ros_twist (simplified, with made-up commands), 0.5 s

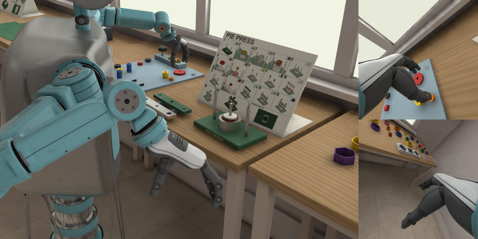R 270 -479 222, 0 0 -100, 96 -29 0, 96, tips 15 -12 123, 21 106 124, 4 106 125. L 437 659 95, 2 1 -100, -68 -73 -2, 70, tips 15 -4 124, 24 -89 125, 6 -89 125. Base. Camera 153 -1137 710, 14 89 -44, 99 -15 1

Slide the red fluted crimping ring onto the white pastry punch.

right_twist: {linear: {x: 0.000, y: 0.000, z: 0.000}, angular: {x: 0.00, y: 0.00, z: 0.00}}
right_gripper: {position: 0.096}
right_thumb: {thumb_x: 0.000, thumb_y: 0.000, thumb_z: 0.000}
right_index: {index_x: 0.000, index_y: 0.000, index_z: 0.000}
right_middle: {middle_x: 0.000, middle_y: 0.000, middle_z: 0.000}
left_twist: {linear: {x: 0.021, y: 0.143, z: -0.089}, angular: {x: -0.01, y: 0.00, z: 0.02}}
left_gripper: {position: 0.071}
left_thumb: {thumb_x: 0.000, thumb_y: 0.000, thumb_z: 0.000}
left_index: {index_x: 0.000, index_y: 0.000, index_z: 0.000}
left_middle: {middle_x: 0.000, middle_y: 0.000, middle_z: 0.000}
cmd_vel: {linear: {x: 0.000, y: 0.000}, angular: {z: 0.000}}
